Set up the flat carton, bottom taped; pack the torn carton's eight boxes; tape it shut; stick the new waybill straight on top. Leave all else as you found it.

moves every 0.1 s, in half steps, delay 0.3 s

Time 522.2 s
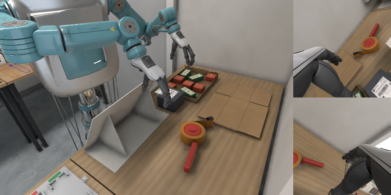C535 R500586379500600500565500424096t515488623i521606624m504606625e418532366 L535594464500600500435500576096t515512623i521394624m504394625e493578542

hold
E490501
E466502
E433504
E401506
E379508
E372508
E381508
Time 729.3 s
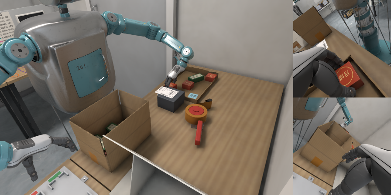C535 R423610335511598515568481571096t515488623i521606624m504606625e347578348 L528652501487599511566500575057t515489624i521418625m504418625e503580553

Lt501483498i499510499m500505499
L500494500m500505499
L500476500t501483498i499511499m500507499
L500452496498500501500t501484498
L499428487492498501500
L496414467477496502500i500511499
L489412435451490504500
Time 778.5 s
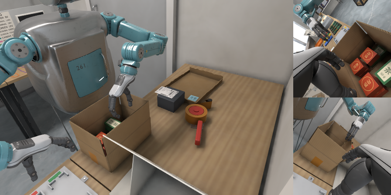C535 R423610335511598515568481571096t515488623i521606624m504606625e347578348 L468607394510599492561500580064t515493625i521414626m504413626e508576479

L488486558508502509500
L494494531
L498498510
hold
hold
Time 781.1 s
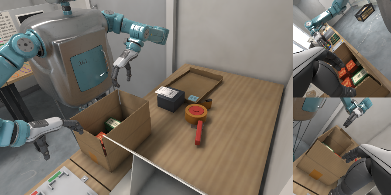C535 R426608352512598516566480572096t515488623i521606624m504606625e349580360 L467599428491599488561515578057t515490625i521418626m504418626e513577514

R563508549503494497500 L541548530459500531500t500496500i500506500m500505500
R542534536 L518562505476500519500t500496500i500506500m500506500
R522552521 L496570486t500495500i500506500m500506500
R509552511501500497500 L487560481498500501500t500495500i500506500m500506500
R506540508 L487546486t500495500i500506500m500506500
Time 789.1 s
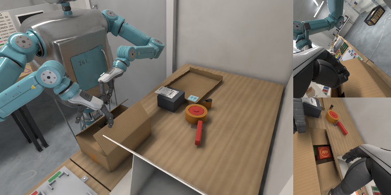C535 R444608374485599500599515500096t516488623i521606624m504606626e362583358 L449610415492592463563534570000t514455622i521449625m504451624e506591508

hold
R500498500 L500498500
R500482500 L500482500
R502464499 L500464500
R502454499 L500454500
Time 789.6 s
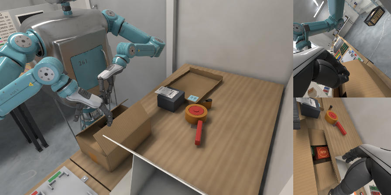C535 R444606374485599500599515500096t516488623i521606624m504606626e362583358 L449609416492593463563533570000t514457623i522448626m504451625e506591508

R500456500 L500456500i500502499m501501499
R498470501 L500470500
hold
hold
Li500499500
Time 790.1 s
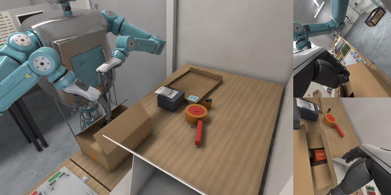C535 R444597374485599500599515500096t516488623i521606624m504606626e366580357 L449600416492593463563533570000t514458623i522450626m504451625e508586506

hold
Lt500499499 B504507501
B512520502
B519533503
B522539504
B520535504
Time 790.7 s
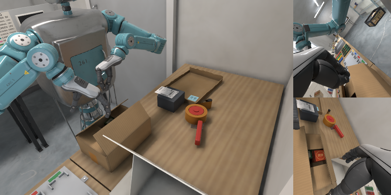C535 R444596374485599500599515500096t516488623i521606624m504606626e368579357 L449599416492593463563533570000t514459624i522451625m505451625e509585506

B514524502
Li501498500 B506510500
hold
R497500497 L495500498500500500500
hold
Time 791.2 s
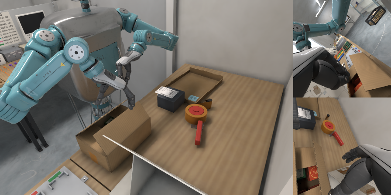C535 R465596384485599500599515501096t516488623i521606624m504606626e387579365 L469599426492592463562534571000t514460623i522452625m505451625e527585516

Lt500499499
hold
hold
hold
hold
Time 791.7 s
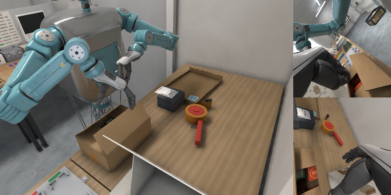C535 R464596383485599500599515501096t516488623i521606624m504606626e387579365 L468599426492592463562534571000t514460623i522452625m505451625e527586516

R523508503499502498500t499503501i500492502m500497500 L510488504488494503500t500499500i501495501m500499500
R549518503497506499500t499509502i500486502m500491500 L522476506476488504500t500511502i501485503m499489502
R577528507497510497500t500511501i500484501m500489500 L533464512464482507500t500531502i502465504m499471503
R595536509496514495500t500511501i500489500m500489500 L541456515454478509500t500540501i501454501m500462501
R611542511493518494500t500510500i500490500m500489500 L543452519442478507500t501532499i500465498
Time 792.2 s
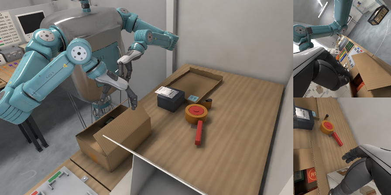C535 R467597383486599500599514500096t515489623i521602625m504605626e389580365 L470597426492590457560538570000t514461623i522451625m505450625e527586517

R623546513492520492500t500510500i500489500m500488500 L544450522435480501500i498480497m500483499
R629548512492520492500t500509500i500489500m500488500 L546448532431484497500t501506499i499488497m500490499
R629550512492520492500t500510500i500496500m500488500 L549444538429488491500t500501500i499491497
R629550512492520491500t500509500i500497500m500495500 L547442545430492484500
R631548512492520491500t500498500m500499500 L546440552432498477500i500495498
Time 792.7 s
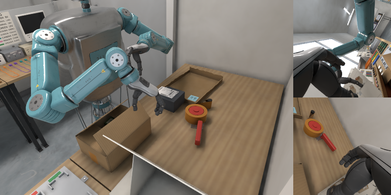C535 R495608386489599497598511485062t515506625i521581626m504586626e411587371 L481584429500560420546571553077t514502624i522409628m504410626e522599538

R629550512492520492500t500506499i500492499m500497499 L544442557437504468500i500496498
R624552510492518492500t500501500i500499500m500498500 L543446560441508462500t501499500i500497498
R598562506492516492500t500504500 L537452562448514455500i500496498
R568570502495512493500t500502500 L532458565458520446500i500496498
R536566498 L530464565469524442500i500496498
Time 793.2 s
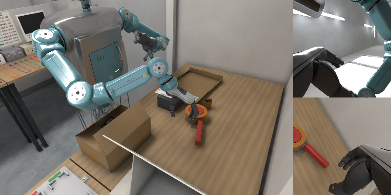C535 R529621389493600493594505467046t515515625i521573625m504577625e437589386 L493566442506503400561579506082t514502624i521406627m504405626e518599558

R513552495498502496500 L529470564480526437500i500496498
R500530496 L528476560492528436500i500496498
R499512498 L527480554502526438500i500496498
L527486549510522446500i500496498
L525490544514516455500i500496498
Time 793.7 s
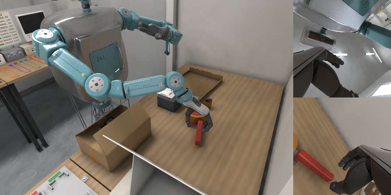C535 R542636389495599491592501461044t515517625i521576626m504577626e449588399 L500555459479476405588537471080t515501624i521406627m504405626e524581567

L519492535512512467500i500496498
L513492525508508477500i501496498
R500500500 L507496512505504487500i501496498
L503498503502502495500i500496498
Li500496498
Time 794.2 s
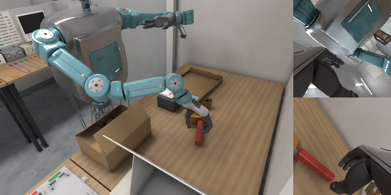C535 R542637389496599490592500461044t515517625i521576626m504577626e449589399 L505553471458497409591503458080t515501624i521406627m504405626e527567569

Li500496498
R502504499t500503500i500497500m500496500 Li500496498
R505520496500496500500t500505500i500495500m500494500 Li500496498
R508540494500492500500t500505500 Li500496498
R509556492500490500500t500509499i500494499m500497499 Li500496498
